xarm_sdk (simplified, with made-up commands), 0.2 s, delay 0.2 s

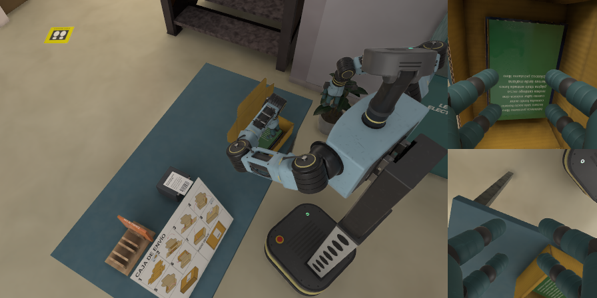R 352 -301 980, 11 1 -99, -70 71 -7, 28, tips 19 -22 131, 19 22 131, -19 22 131, -19 -21 131. L 452 9 920, 16 4 -99, 95 28 16, 40, tips 18 28 132, 19 -29 131, -19 -28 131, -19 30 132. Base. Camera -121 679 2121, 43 -32 -84, -64 -77 -4
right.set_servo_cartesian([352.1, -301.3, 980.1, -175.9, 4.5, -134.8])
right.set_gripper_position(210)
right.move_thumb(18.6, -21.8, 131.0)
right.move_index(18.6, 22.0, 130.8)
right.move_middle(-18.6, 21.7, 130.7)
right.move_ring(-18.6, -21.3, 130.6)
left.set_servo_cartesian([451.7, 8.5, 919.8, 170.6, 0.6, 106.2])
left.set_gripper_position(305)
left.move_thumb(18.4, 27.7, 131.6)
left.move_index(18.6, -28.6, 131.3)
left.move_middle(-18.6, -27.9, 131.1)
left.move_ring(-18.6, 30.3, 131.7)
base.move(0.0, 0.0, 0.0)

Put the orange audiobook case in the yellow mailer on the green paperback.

right.set_servo_cartesian([352.0, -300.5, 980.5, -175.8, 4.5, -134.8])
right.set_gripper_position(214)
right.move_thumb(18.6, -22.0, 130.4)
right.move_index(18.6, 22.3, 130.9)
right.move_middle(-18.6, 22.0, 130.8)
right.move_ring(-18.6, -21.6, 130.7)
left.set_servo_cartesian([432.5, 110.2, 975.7, 172.2, 0.9, 119.7])
left.set_gripper_position(198)
left.move_thumb(18.4, 21.7, 130.5)
left.move_index(18.6, -21.4, 130.3)
left.move_middle(-18.6, -21.0, 130.1)
left.move_ring(-18.6, 21.4, 130.7)
base.move(0.0, 0.1, 0.0)
